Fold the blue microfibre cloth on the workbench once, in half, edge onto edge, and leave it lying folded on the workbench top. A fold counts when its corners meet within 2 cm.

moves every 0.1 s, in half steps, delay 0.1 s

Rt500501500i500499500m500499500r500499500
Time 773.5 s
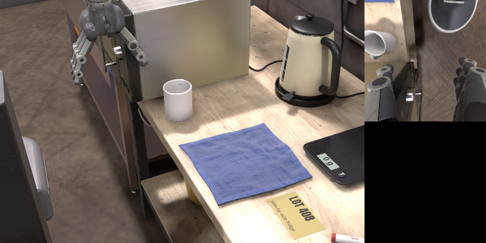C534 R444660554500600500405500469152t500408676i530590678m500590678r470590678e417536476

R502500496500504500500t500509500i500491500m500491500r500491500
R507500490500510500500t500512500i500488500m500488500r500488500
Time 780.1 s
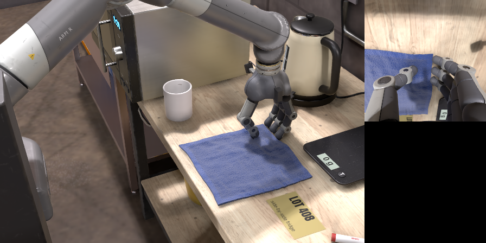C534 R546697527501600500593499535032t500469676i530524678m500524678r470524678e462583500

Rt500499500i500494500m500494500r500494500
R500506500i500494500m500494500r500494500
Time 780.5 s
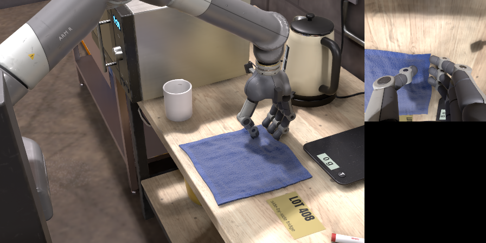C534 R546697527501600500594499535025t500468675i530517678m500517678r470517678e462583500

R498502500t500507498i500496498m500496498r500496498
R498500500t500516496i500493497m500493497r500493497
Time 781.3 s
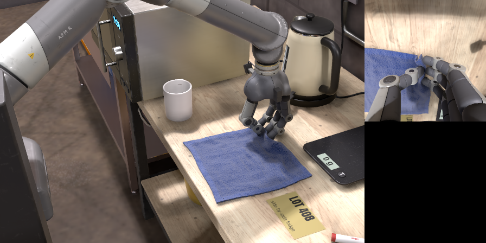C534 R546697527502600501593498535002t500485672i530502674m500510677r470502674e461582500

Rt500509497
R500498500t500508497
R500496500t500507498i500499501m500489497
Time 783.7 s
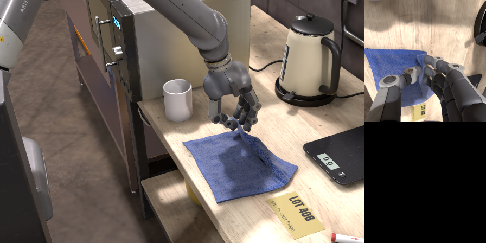C534 R525685520532594512588465531004t500480676i530505678m500507679r470505678e433549490

R435510478510504473500
R435514478507502476500
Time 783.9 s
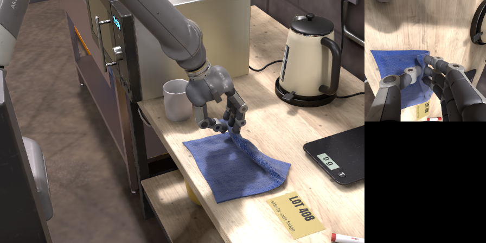C534 R517685518543589515584455528004t500479676i530505678m500506679r470505678e431545485

R441520478505500480500
R449524483503500486500
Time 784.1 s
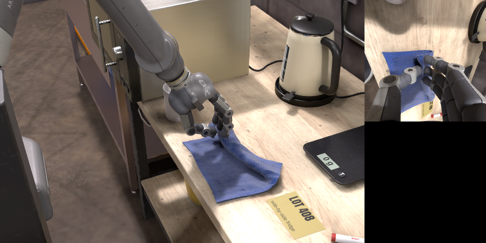C534 R510687515551585517580447526004t500479676i530505678m500506679r470505678e432543480

R463524490502500494500
R476522493
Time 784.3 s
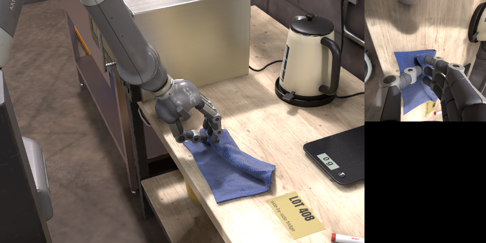C534 R505689514554582518578443526004t500479676i530505678m500506679r470505678e433543480

R490512495
hold
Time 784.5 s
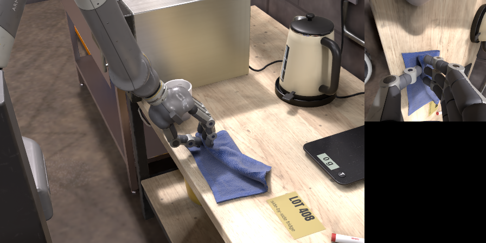C534 R503692513554582518578443525004t500479676i530505678m500506679r470505678e434544480

hold
hold
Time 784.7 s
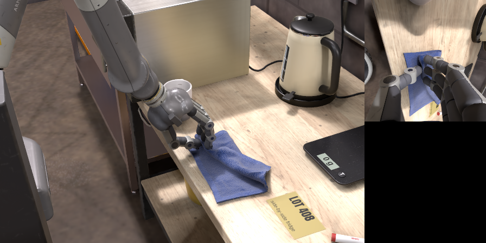C534 R503692513554582518578443525004t500479676i530505678m500506679r470505678e434543480

Rt500499500i500502500m500501499r500502500
R500500500t500495500i500512501m500510500r500511501
Rt500490500i500514500m500519500r500514500
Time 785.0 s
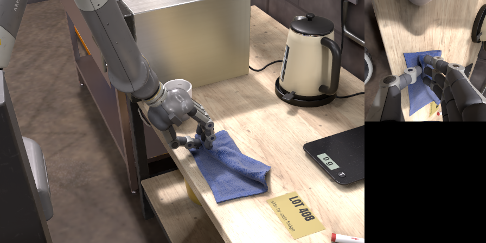C534 R503692513554582518578443525005t500479676i530506678m500507678r470506678e434543480

Rt500490500i500519500m500514499r500519500
Ri500516500m500515500r500516500
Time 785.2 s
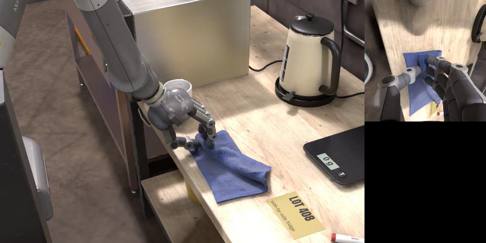C534 R503692513554582518578443525022t500473676i530516678m500519678r470516678e434544480

Rt500496500r500511500
Rr500506500
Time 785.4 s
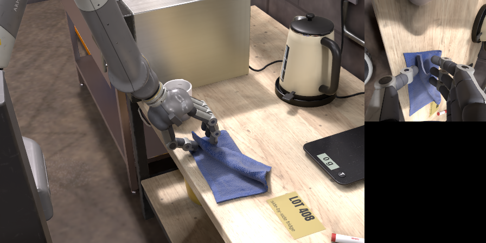C534 R503692513554582518578443525034t500469676i530527678m500526678r470526678e434544480

hold
hold
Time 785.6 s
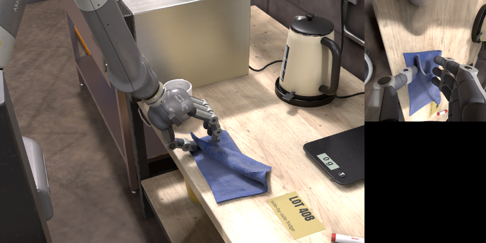C534 R503692513554582518578443525039t500468676i530530678m500530678r470530678e434544480

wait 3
R492500498498500504500
R478502493495500512500
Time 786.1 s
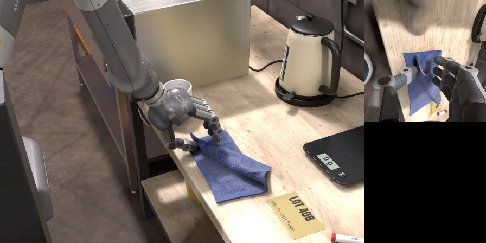C534 R503692513554582518578443526039t500468676i530530678m500530678r470530678e433543480

R465502488493500522500
R457502483490500527500
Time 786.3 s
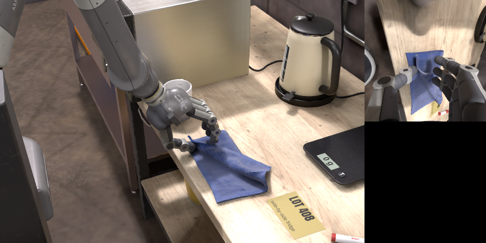C534 R500692512549586516581449527039t500468676i530530678m500530678r470530678e430542480

R453500485490500531500
R453498487490500533500
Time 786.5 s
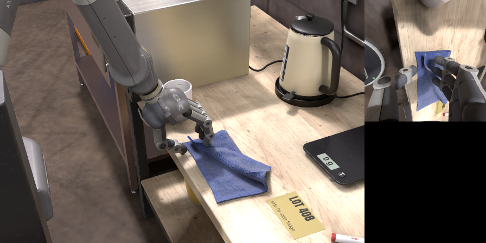C534 R494692510539591513587459529039t500468676i530530678m500530678r470530678e425541482

R463484488490500529500
R477460491491500521500e456490503
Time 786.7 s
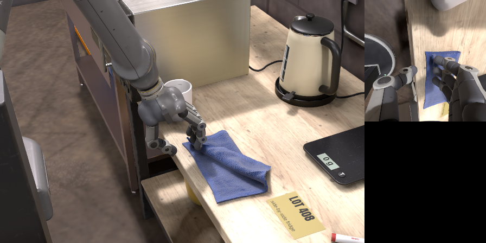C534 R489692509527596510591471530039t500468676i530530678m500530678r470530678e420541485

R490442493493500516500e463484486
R504434492495498514500
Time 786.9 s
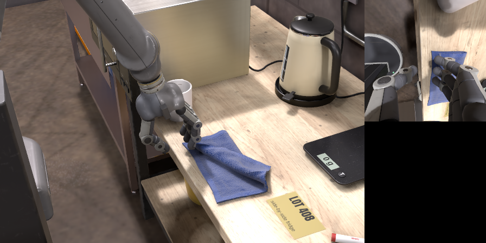C534 R487686508521598507593478531039t500468676i530530678m500530678r470530678e415539483

R529444488495494512500
R563464480493488510500
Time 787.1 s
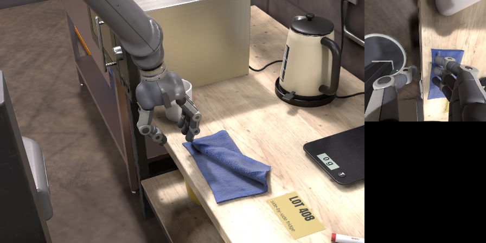C534 R487679507516599506593483532039t500468676i530530678m500530678r470530678e415538480

R588480473494482508500
R596490470496480508500
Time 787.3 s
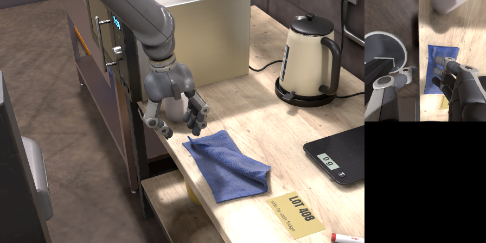C534 R495676504512599505592487538039t500468676i530530678m500530678r470530678e421539481

R600494466498482506500
R604496466498482506500
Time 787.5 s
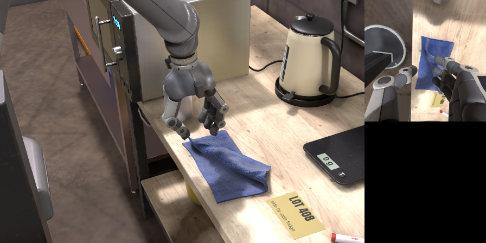C534 R506675501509600504589491545039t500468676i530530678m500530678r470530678e429543482

R600506468498482506500
R594520470498484504500
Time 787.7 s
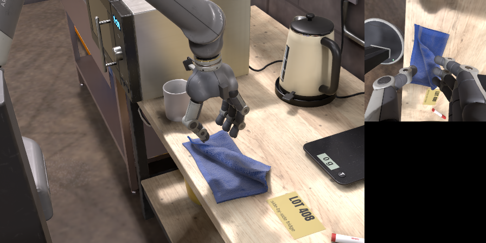C534 R518675497506600503585493552039t500468676i530530678m500530678r470530678e439547483

R582528473498486504500
R570530476498488504500
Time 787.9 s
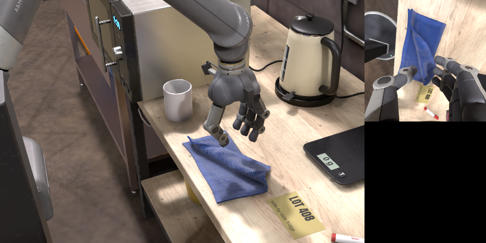C534 R528678493503600502582496557039t500468676i530530678m500530678r470530678e447553484

R557528481498492502500
R541522488500494500500
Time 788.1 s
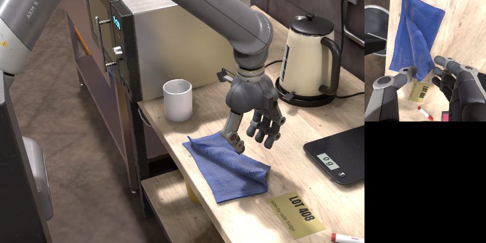C534 R535681491501600501580498560039t500468676i530530678m500530678r470530678e454558484

R522514493500496498500
hold
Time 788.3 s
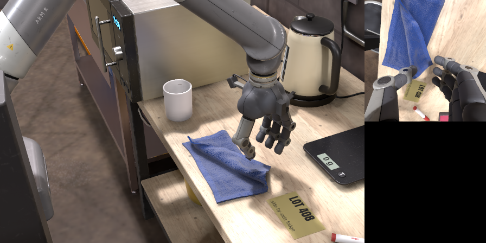C534 R539683490501600501579499562039t500468676i530530678m500530678r470530678e457560484

hold
hold
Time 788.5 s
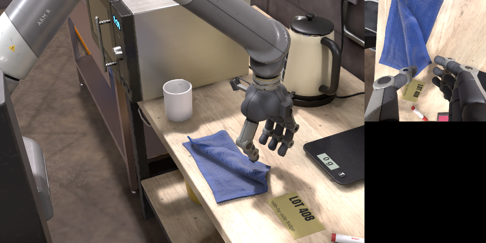C534 R540684490501600501578498562039t500468676i530530678m500530678r470530678e456560484

R500500498
R502502500500500502500
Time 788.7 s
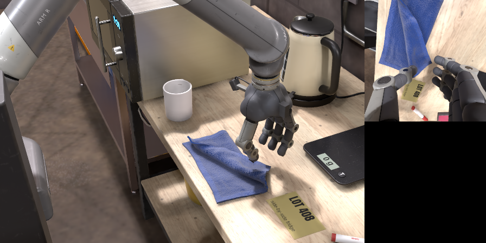C534 R540684490502600501578498562039t500468676i530530678m500530678r470530678e456560484

R504512506494500508500
R505526510489500511500
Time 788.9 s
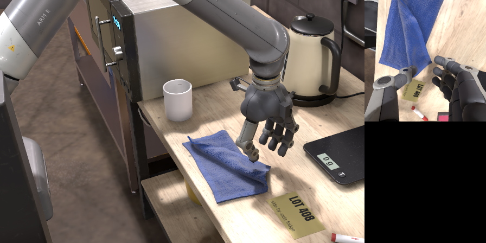C534 R540684490500600501578500562039t500468676i530530678m500530678r470530678e458562485

R507534510491500510500
R506536506496500508500
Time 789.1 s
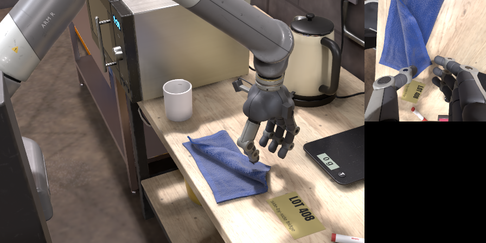C534 R541688491495600496578506562039t500468676i530530678m500530678r470530678e461567487

R502534500498500504500
R500530500
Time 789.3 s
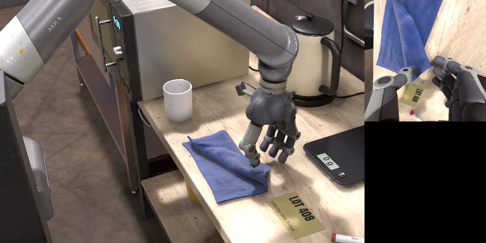C534 R541692491493600495578509562039t500468676i530530678m500530678r470530678e463571488

R500524500
R498518500
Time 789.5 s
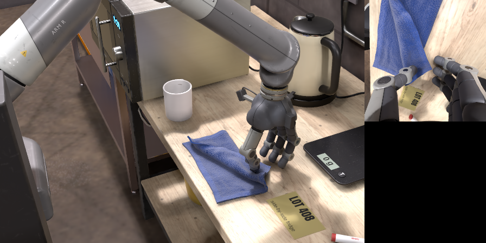C534 R541695492493600495578509562039t500468676i530530678m500530678r470530678e464572489

R498510500
R500504500
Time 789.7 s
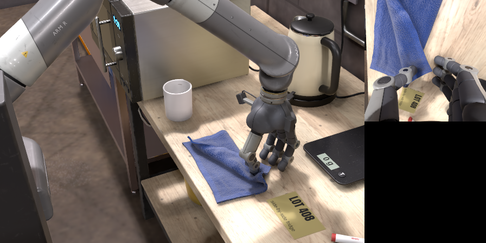C534 R541696491493600495578509562039t500468676i530530678m500530678r470530678e464572489

hold
hold
R498506498500500500500t500504500i500495500m500495500r500495500
